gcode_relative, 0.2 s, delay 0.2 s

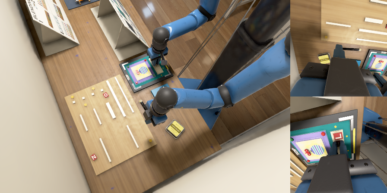R 299 -168 34, 0 0 -100, -100 -1 0, 12. L 502 131 135, 21 -1 -98, -4 -100 0, 0. Base. Camera 686 328 1022, -23 -32 -92, -89 45 6

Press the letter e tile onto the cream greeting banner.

T1 G91 G1 X10.1 Y2.1 Z17.4 A0.0 B-0.1 C3.2 S28.1
T2 G91 G1 X0.0 Y0.0 Z0.0 A0.0 B0.0 C0.0 S0.3
